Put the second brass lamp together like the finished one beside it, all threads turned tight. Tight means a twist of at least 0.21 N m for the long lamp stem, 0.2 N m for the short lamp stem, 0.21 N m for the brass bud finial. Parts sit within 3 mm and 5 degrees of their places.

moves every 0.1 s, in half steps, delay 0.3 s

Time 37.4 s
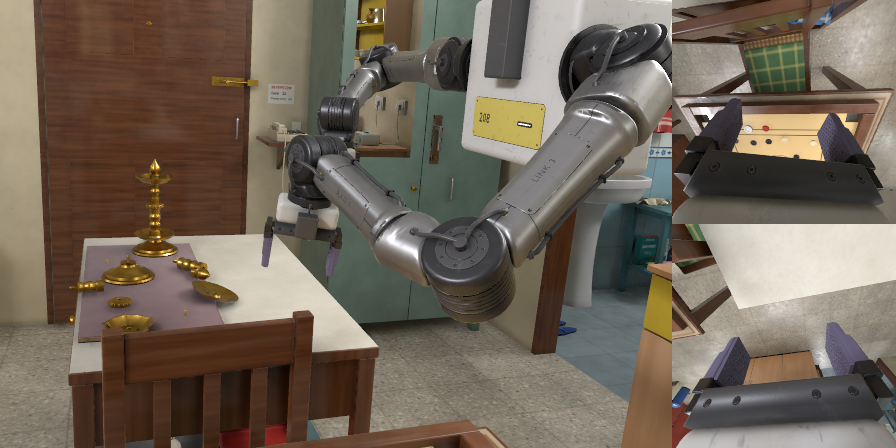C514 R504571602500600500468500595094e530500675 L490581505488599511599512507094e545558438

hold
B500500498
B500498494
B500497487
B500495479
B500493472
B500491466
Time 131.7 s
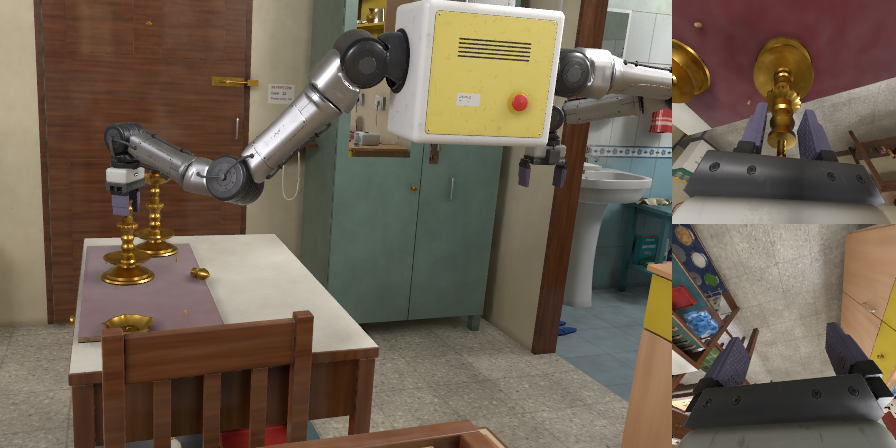C514 R644571689500600500597500525094e715500657 L378596641500600501491501400039e449565605

L500500500500382500500
L500500500500382500500
L500500500500380500500
L500500500498382500500
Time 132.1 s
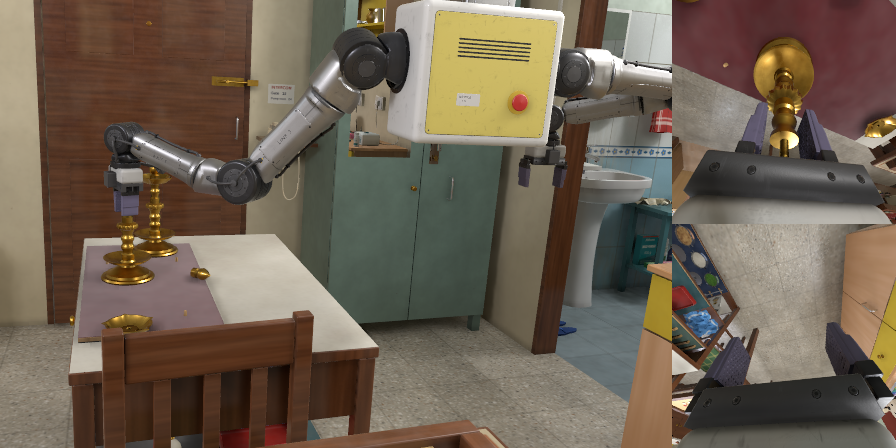C514 R644571689500600500597500525094e715500657 L378596641500600500567500426039e453567615

L500500500498382500500
L500500502500382500500
L500500502500382500500e509486546
L500500500500386500500
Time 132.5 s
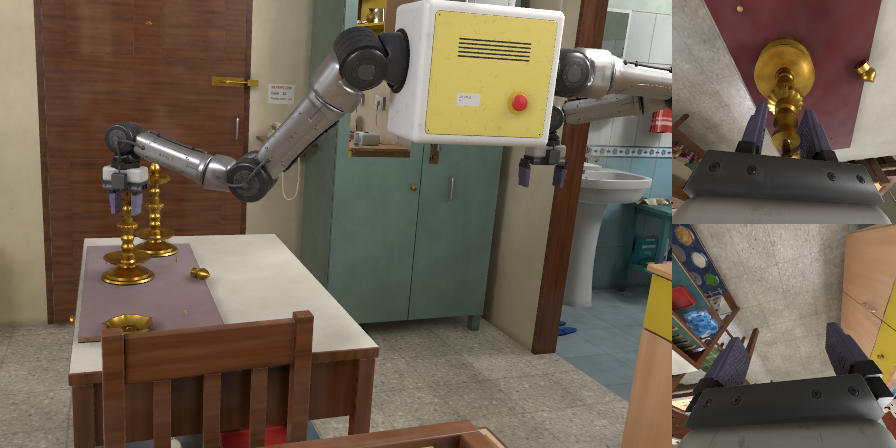C514 R644571689500600500597500525094e715500658 L378596641500600500600500501039e456566626

L500500498498408500500
L500500500498436500476
L500500500498466500500
L500500500500486500500
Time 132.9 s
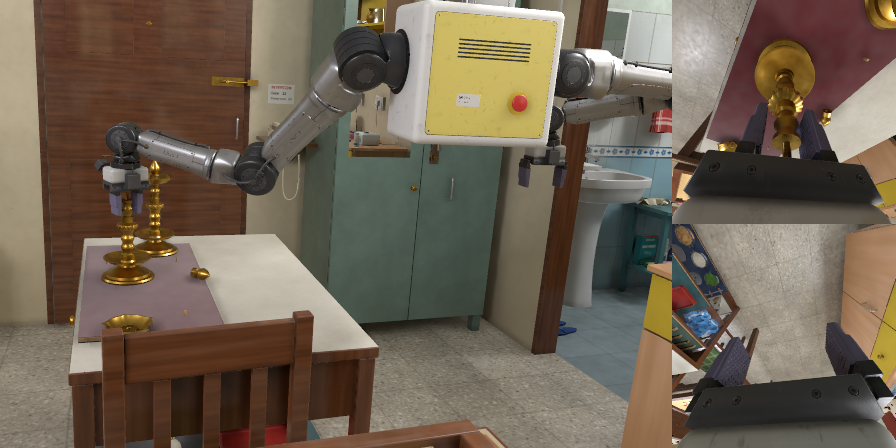C514 R644571689500600500597500525094e715500658 L378596641500600501568500573039e458563636

hold
hold
hold
hold
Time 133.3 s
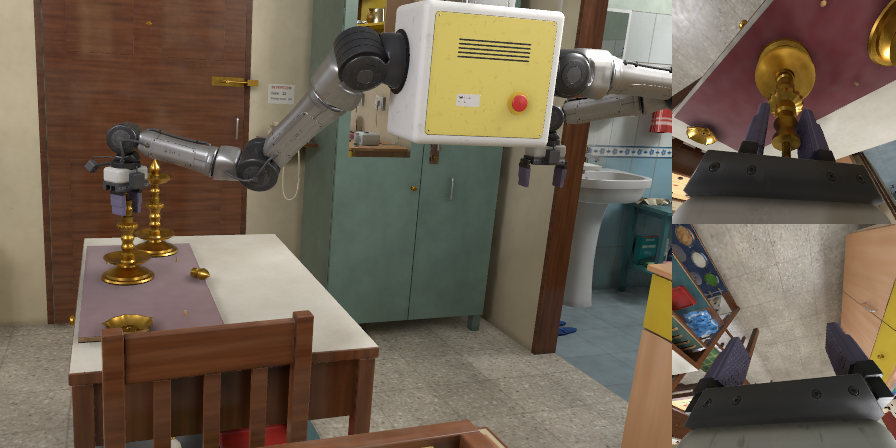C514 R644571689500600500597500525094e715500657 L378596641500600500550500587030e459561640

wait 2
L498500496500546500500
L498500496500592500500
L498500496500618500500
L498500496500618500500e491520444
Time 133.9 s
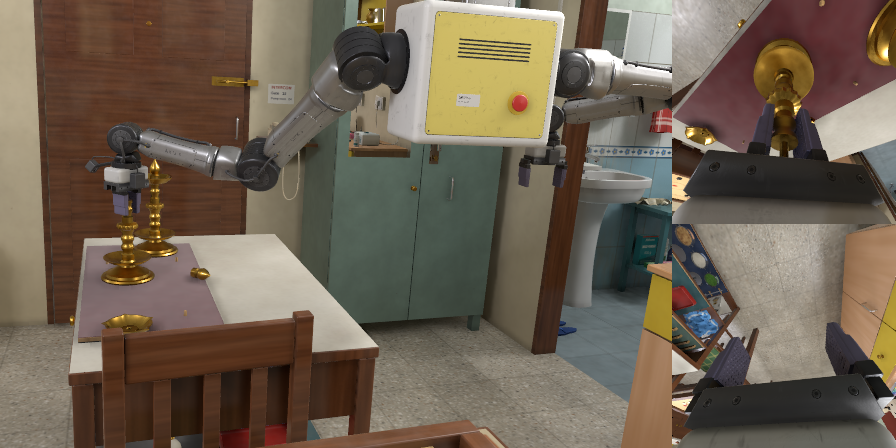C514 R644571689500600500597500525094e715500657 L378596642500600500550500586025e459561640

L498500496500620500500
L498500496500620500500
L498500496500620500500
L498500496500620500500
